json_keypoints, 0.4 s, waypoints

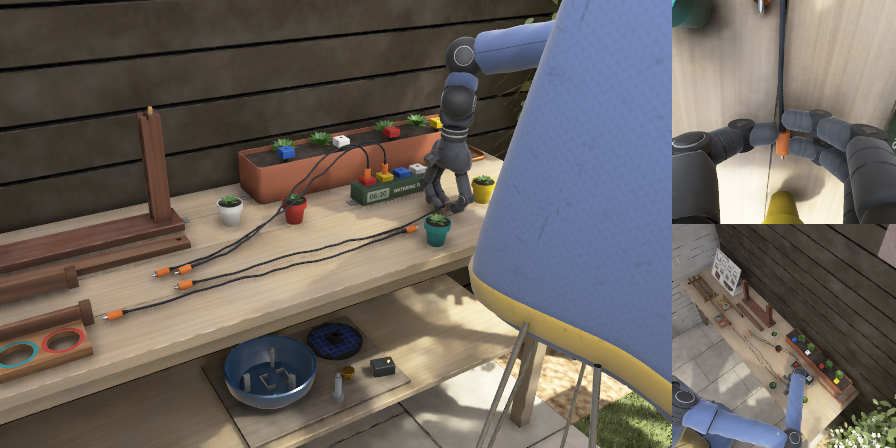R 619 -557 19, 2 0 -100, 97 -23 1, 5, tips 0 -16 157, 15 7 160, -15 15 160. Base. Camera -83 630 687, 59 -66 -47, -74 -67 2
{"arm": {"points": [617.2, -557.1, 139.3, 607.0, -554.0, 19.1, 631.2, -559.9, 19.5], "thumb": [0.0, -16.4, 157.2], "index": [15.2, 7.0, 160.1], "middle": [-15.2, 14.8, 159.8]}, "base": [0.0, 0.0, 0.000]}

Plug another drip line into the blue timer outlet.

{"arm": {"points": [617.2, -557.3, 165.5, 609.0, -554.8, 45.4, 628.4, -559.5, 45.6], "thumb": [0.0, -3.3, 150.0], "index": [15.2, -5.0, 152.9], "middle": [-15.2, 2.8, 153.5]}, "base": [-0.2, -0.4, 0.000]}
